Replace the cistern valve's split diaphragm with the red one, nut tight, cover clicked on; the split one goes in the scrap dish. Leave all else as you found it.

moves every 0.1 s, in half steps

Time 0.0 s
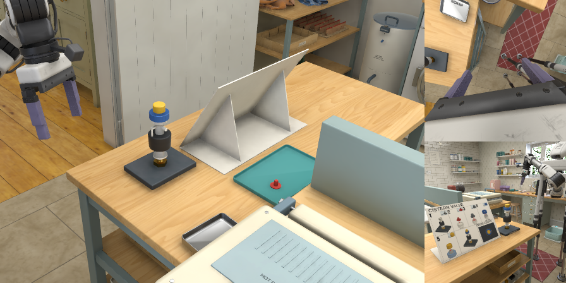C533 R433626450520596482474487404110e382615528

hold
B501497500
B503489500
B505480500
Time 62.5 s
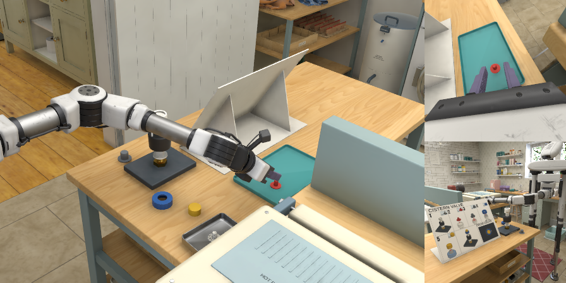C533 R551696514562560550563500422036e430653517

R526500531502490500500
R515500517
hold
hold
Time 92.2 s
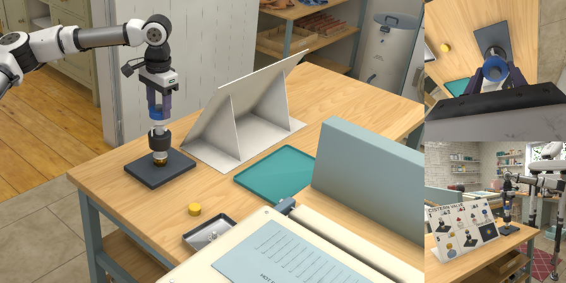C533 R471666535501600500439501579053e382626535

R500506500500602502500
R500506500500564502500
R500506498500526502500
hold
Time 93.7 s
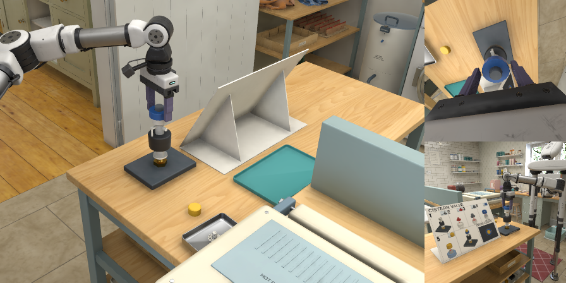C533 R471666535500600500427500568066e383625535

R500500500500396500500
R500500502502394500500
R500500502502394500500
R500500500500396500500
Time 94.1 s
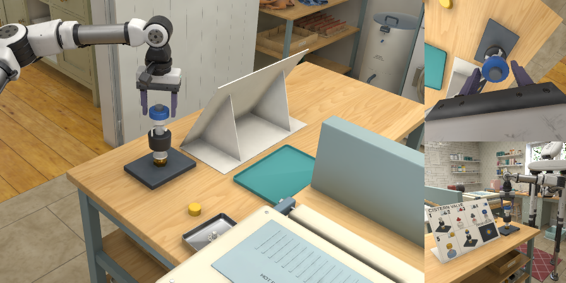C533 R471666535500600500400500497066e382620533

R500500500500396500500
R500500500500394500500
R498498500500394500500
R500498500500396500500e500498500
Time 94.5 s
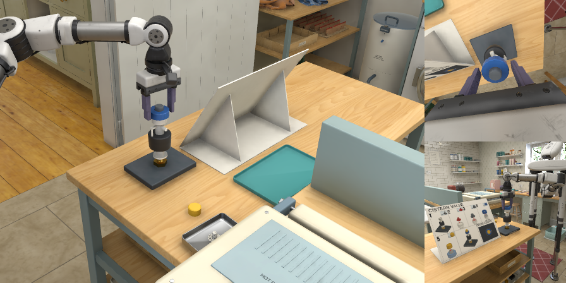C533 R471666535500600500431500428066e381615532

R500500500502396502500
R500502500502394502500e500496498
R500500500502394500500e498506502
R500500500500396500500
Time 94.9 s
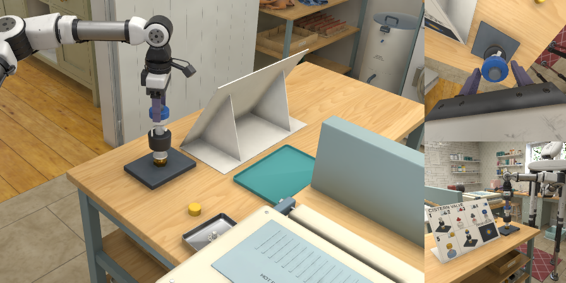C533 R471666535500600500501500400066e381616532

R500500500500396500500e500500500
R500498500502394500500e500506502
R500500500502394500500
R500500500500396500500e500498500
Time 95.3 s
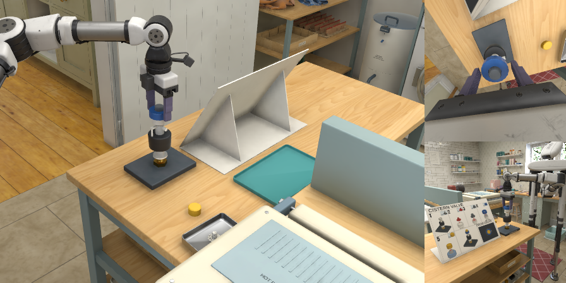C533 R471666535500600500571500430066e381615532

R500500500500396500500e500504502
R500502500500394500500
R500500500502394502500e502502500
R500498500502396502500e502506502
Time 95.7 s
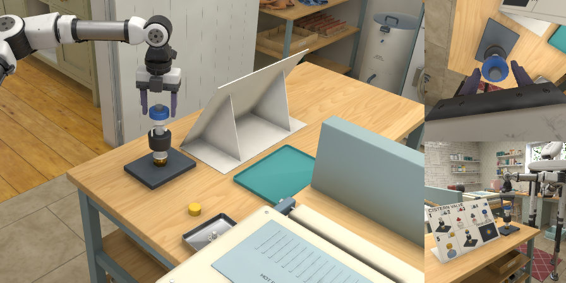C533 R471666535500600500600500500066e381615532

R500500500500396500500e500500500
R500500500500402500500e500506502
R500500500500438500500
hold
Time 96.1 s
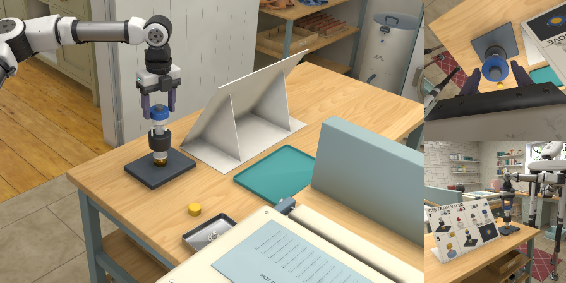C533 R471666535500600500580500560066e381617532

R500500500500496500500
hold
hold
R500500500500508500476
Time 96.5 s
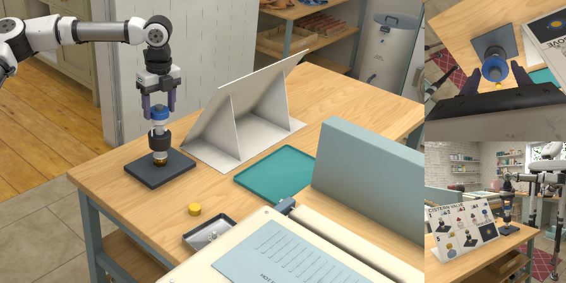C533 R471666535500600499579500562066e381616532

R500498500500518500500
R500500500500552500500
R500500500500586500500
R500502500500602500500
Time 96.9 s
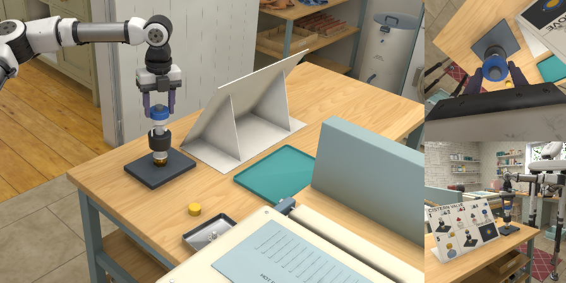C533 R471666535500600500596500529054e382619533

R500500500500604500500e503530510
R500500500500606500500
R500500500498606500500
R500500500498606500500
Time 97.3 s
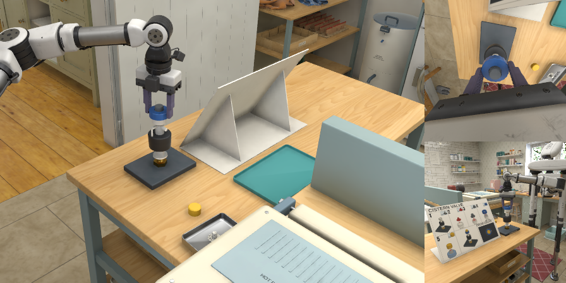C533 R471666535499600500589501454054e382624535

R502500500498604500500
R502500500498604500500
R502500500498606498500e498494498
R502500500498606498500
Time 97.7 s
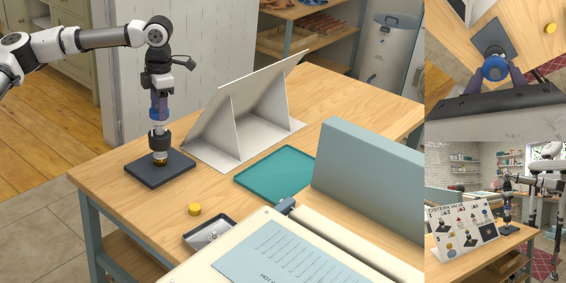C533 R471666535499600501531501405054e383626535

R502502498498606500500
R502500498496606500500e502508502
R502502498496606500500e496490498
R502502498496606500500
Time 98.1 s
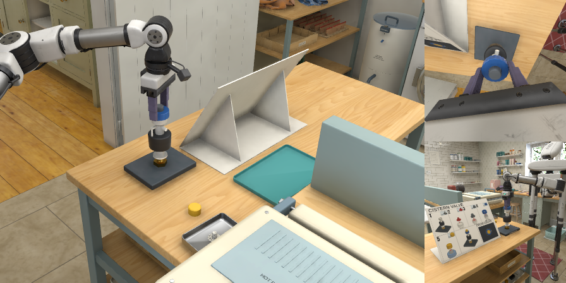C533 R471666535500600501455501411054e382625535

R502502498496606500500
R502502498496604502500e504510502
R500502498496604502500e500490498
R500502498496606502500
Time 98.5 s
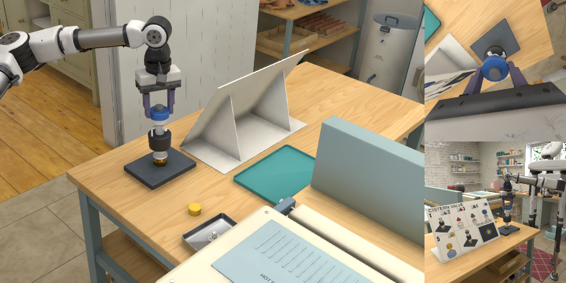C533 R471666535501600501405501468054e382626535

R500502496496606502500
R500502496498606504500e508508500
R500502496498606504500e504488496
R500502498498606504500
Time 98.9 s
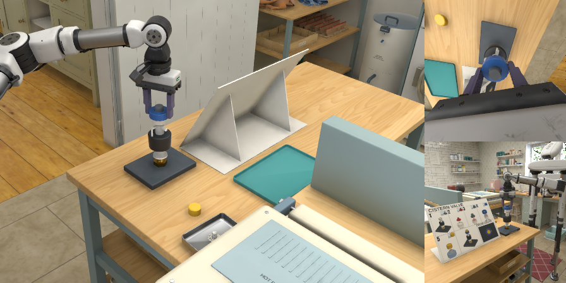C533 R471667535501600500410501544054e382626535

R500502498500606502500
R500502498500606502500
R500502498500598502500
R500500498500562502500
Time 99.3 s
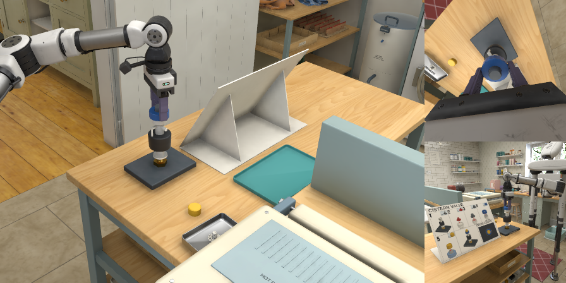C533 R471667535501600500465501594054e383629536

R500500498500524502500
hold
hold
R498500498502494500512
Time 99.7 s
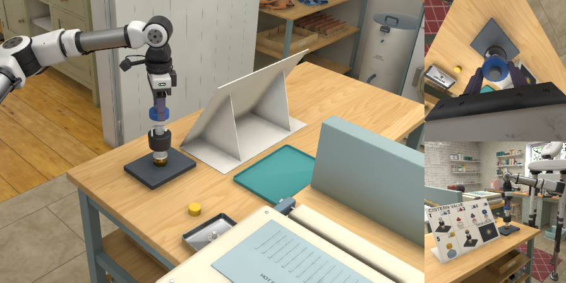C533 R471667535500600499475501597054e383629536

R498500498502482502500
R498500498500448502500
R500500498502412502500
R500500500502396502500
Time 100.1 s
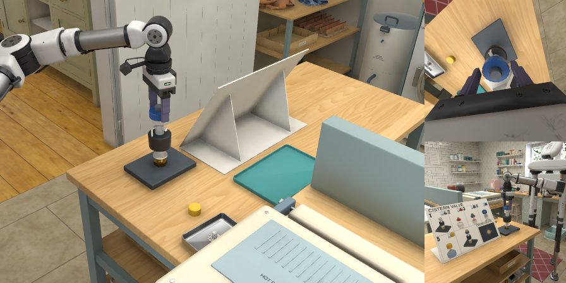C533 R471667535500600500443500582066e383628535

R500500500502394500500
R498500502500394500500
R500500502500396500500
R500500500500396500500
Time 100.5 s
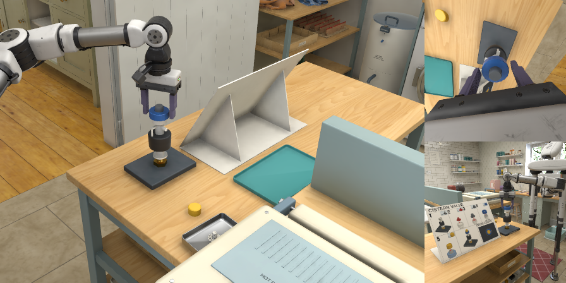C533 R471667535500600500402500518066e382624534

R500500500500394502500
R500500500500394500500
R500500500502396500500
R500500500502396500500e497470490
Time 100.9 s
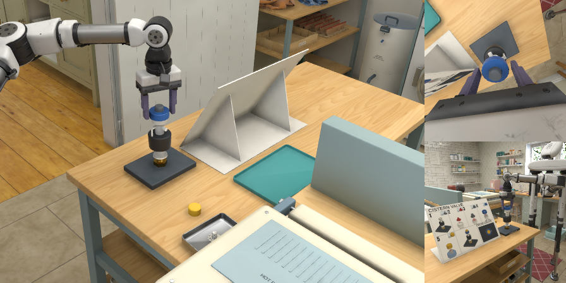C533 R471667535500600500417500444066e381619533

R500500500500396500500
R500500500500394500500e498496498
R498500500500394500500
R500500500500396500500e500500500
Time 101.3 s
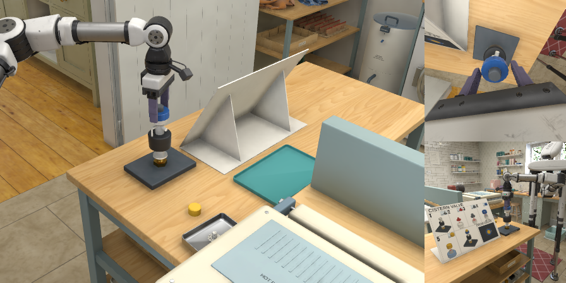C533 R471667535500600500481500402066e381616532

R500498500502396500500e502510504
R500500500502394500500
R500502500500394500500e500490496
R500500500500396500500e502502500
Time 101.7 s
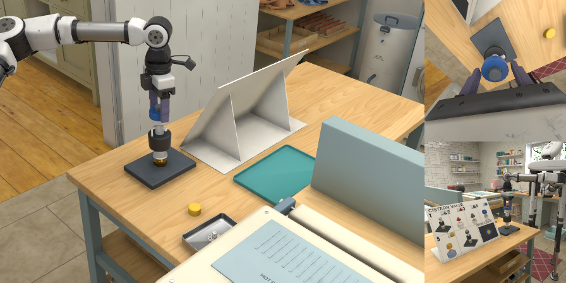C533 R471667535500600500555500417066e381615532

R500500500500396500500
R500500502500396502500e502504502
R500498500502394502500e502504502
R500502500502394500500
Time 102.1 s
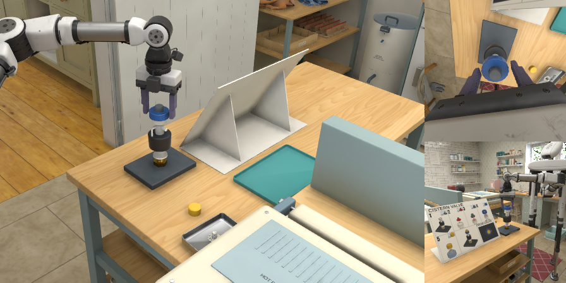C533 R471667535500600500598500479066e381616532

R500500500502396500500e498500500
R500498500500396500500e500506502
R500502500500402500500
R500500500500438500500
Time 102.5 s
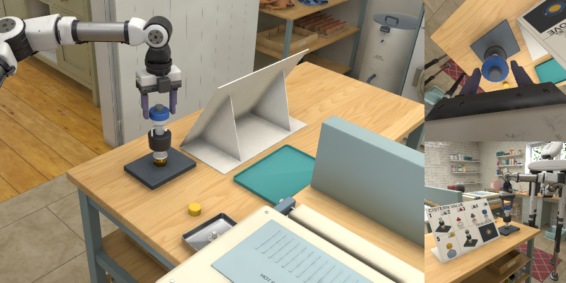C533 R471667535500600500585500552066e381615532

R500498500500478500500
R500500500
hold
R500500500500502500476
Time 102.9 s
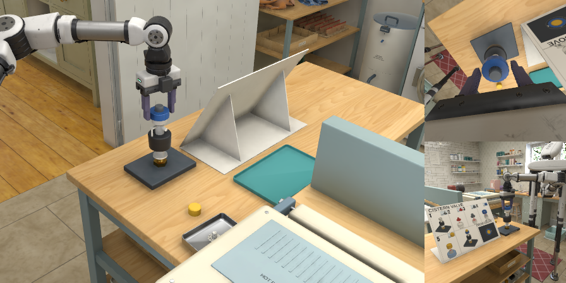C533 R471667535500600500580500560066e381614531

R500500500500506500500
R500500500500516500500
R500500500500550500500
R500500500500586500500
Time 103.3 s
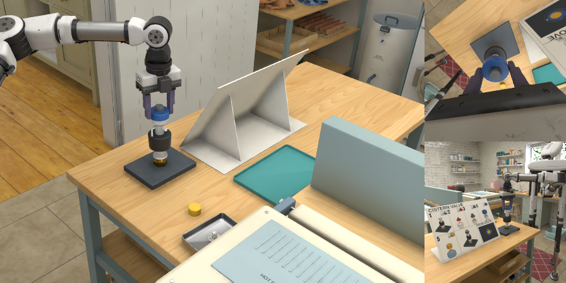C533 R471667535500600500589500545054e381616532

R500500498500602500500
R500500498498604500500e503530510
R500500498498604500500
R500500498498606500500
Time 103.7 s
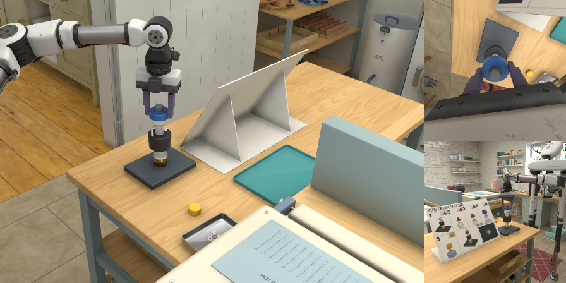C533 R471667535500600500596500471054e382621534

R500500498498606500500
R500500498498604500500
R500500498498604500500
R500500498498606500500
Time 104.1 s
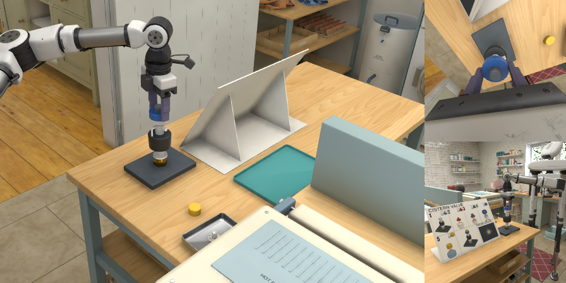C533 R471667535500600501548501413054e382625535

R500500498498606500500e500508502
R500500498496604500500e500494498
R500500498496604500500
R500500498496606502500
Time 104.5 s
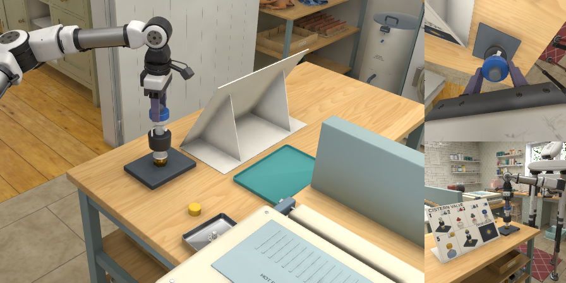C533 R471667535500600501473501404054e382626535

R500500498496606502500e504502500
R500500498496604502500e502490498
R500500498496604502500
R500500498496606502500
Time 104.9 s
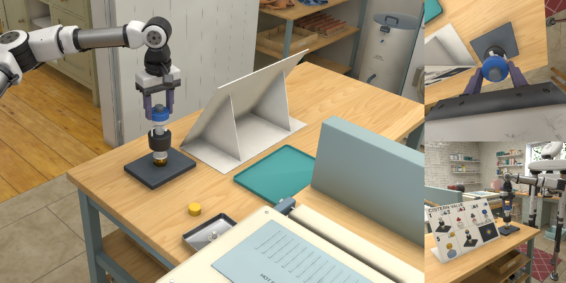C533 R471667535501600501413501450054e382626535

R500500498498606502500e510508500
R500500498498604502500e506488496
R500500498498604502500
R500500498500606502500
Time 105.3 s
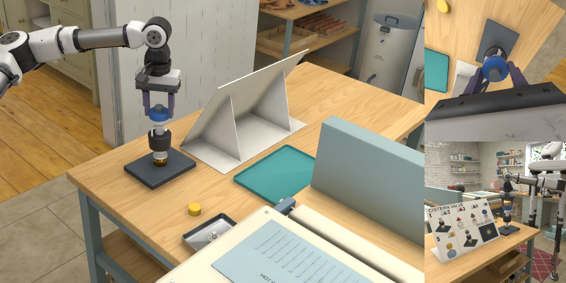C533 R471667535501600500401501515054e382626535

R500500498500606502500e508506500
R500500498500604502500e502486496
R500500498500604502500
R500500498500598502500
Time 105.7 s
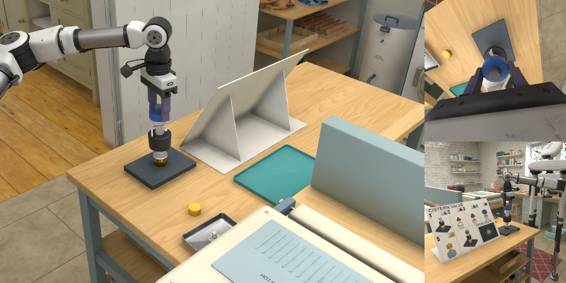C533 R471667535501600500448501586054e382626535

R500500498500562502500
R500500498500524502500
hold
hold
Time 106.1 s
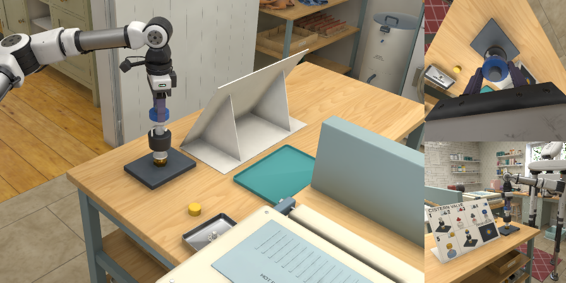C533 R471667535500600500475500597054e383628535

R500500498500492500512
R500500498500480500500
R500500498502448502500
R500500498502414502500
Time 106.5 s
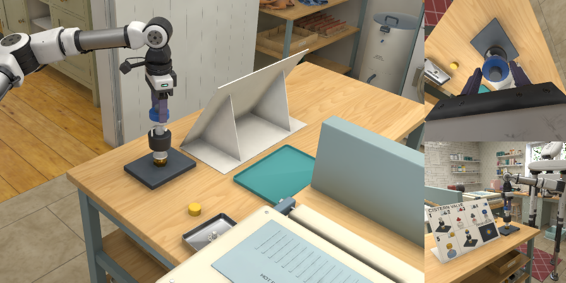C533 R471667535500600500458500591066e383627535

R500500500500396500500
R498500502500394500500
R498500500500396500500
R500500500502394500500
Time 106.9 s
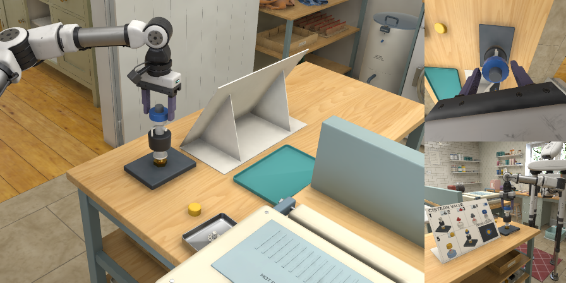C533 R471667535500600500407500536066e382623534

R500500502502394500500e496472492
R500500500500396500500
R500500500500396500500
R500500500500394500500
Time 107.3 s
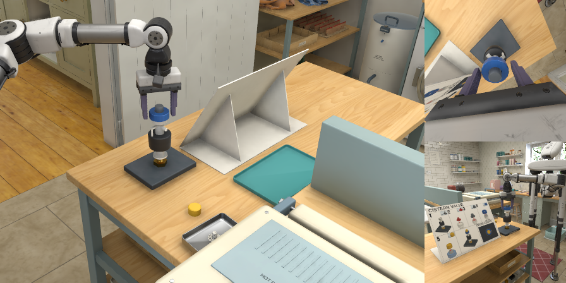C533 R471668535500600500408500460066e381617532

R500500502500394500500e500496498
R500500500500394500500
R500500500500396500500e500494498
R500498500502396500500e500504502
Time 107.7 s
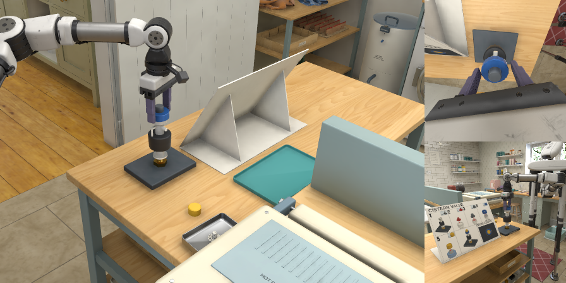C533 R471667535500600500463500407066e381615532

R500500500502394500500
R500502500500394502500e500496498
R500500500500396500500e502508504
R500500500500396500500
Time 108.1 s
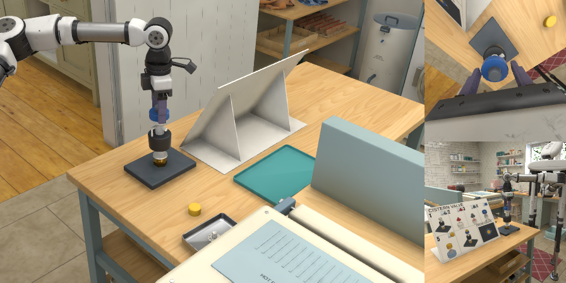C533 R471667535500600500539500408066e381616532

R500500502502394500500e500494498
R500498500502394502500e502508502
R500500498500396500500
R500502500500396500500e500502500
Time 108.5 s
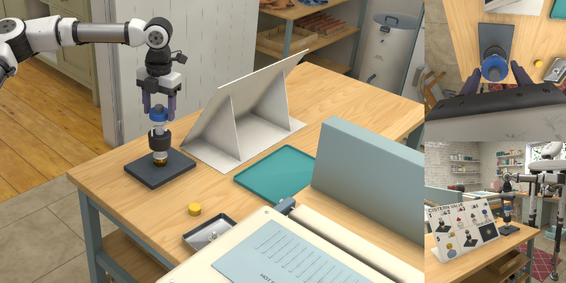C533 R471668535500600500593500462066e381616532

R500500500502394500500e500506502
R500500500502394500500
R500500500500396502500e500496498
R500498500500402502500e502502500
